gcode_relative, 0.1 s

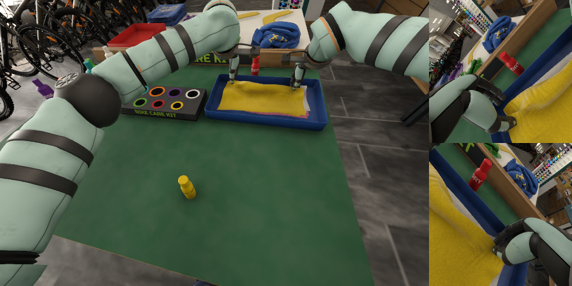R 757 -102 34, -7 1 -100, 100 0 -7, 0, tips 15 42 101, 20 54 105, 3 51 104. L 767 92 59, 3 0 -100, -100 1 -3, 32, tips 12 -18 104, 17 -62 105, 4 -62 105. Base. Camera 274 21 358, 58 20 -79, 21 -97 -9

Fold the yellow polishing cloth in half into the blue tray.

T2 G91 G1 X-5.5 Y1.4 Z9.0 A0.0 B0.0 C0.0 S35.9
T2 M100 (middle) 0.0 -1.3 0.0
